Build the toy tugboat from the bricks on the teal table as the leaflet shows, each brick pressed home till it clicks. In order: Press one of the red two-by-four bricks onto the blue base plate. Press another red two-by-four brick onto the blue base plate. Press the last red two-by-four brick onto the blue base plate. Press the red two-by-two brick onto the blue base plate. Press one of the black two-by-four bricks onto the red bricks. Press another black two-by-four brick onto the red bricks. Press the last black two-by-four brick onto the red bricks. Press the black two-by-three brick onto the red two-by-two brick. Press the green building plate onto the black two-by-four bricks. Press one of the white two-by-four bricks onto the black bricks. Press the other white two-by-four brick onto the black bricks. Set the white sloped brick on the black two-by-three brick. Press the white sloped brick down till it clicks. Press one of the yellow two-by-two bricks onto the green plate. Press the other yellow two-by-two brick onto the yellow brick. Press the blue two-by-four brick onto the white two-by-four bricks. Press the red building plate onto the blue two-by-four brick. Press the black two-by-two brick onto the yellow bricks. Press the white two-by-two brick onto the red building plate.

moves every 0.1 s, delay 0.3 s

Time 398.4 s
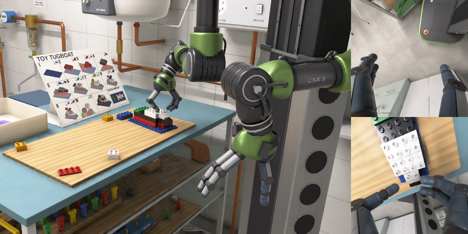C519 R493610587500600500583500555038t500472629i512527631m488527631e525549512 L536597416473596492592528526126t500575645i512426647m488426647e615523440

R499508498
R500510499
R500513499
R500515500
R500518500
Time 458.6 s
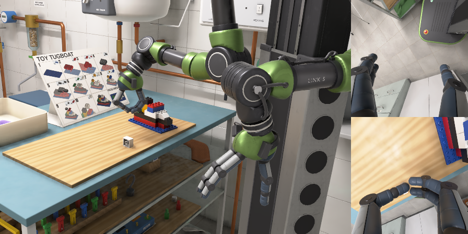C519 R465604563499600499592501539000t500493629i512506631m488506631e540546507 L536597416473596492592528526126t500575645i512426647m488426647e615523440

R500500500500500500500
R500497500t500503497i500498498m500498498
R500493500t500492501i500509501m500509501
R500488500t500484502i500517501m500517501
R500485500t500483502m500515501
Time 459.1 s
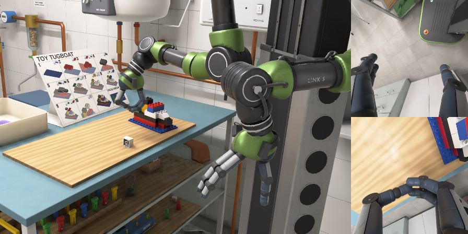C519 R465604563500600499593501537000t500497627i512503629m488503629e540546507 L536597416473596492592528526126t500575645i512426647m488426647e615523440

R500486500t500486502i500513501m500513501
R500488500
R500492500
Rm500502500
Ri500501500
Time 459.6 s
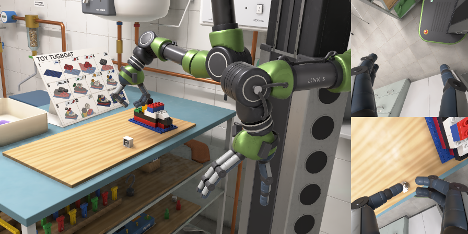C519 R465599563500600499593501537026t500478629i512521630m488521630e540546507 L536597416473596492592528526126t500575645i512426647m488426647e615523440

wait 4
Rt500499501i500501501m500501501
Rt500491508i500508508m500508508
Rt500474516i500525516m500526516
Rt500462516i500538516m500539516
Rt500462509i500541508m500541508
hold
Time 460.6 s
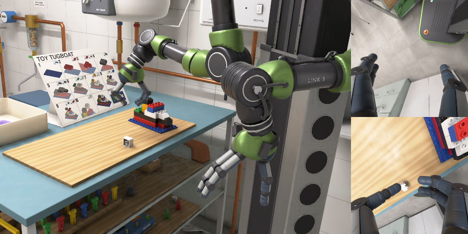C519 R465598563500600499593501537039t500471634i512528635m488527635e540546507 L536597416473596492592528526126t500575645i512426647m488426647e615523440

Rt500485498i500514498m500513498
hold
hold
Rt500505500i500495500m500495500
Rt500512500i500488500m500488500
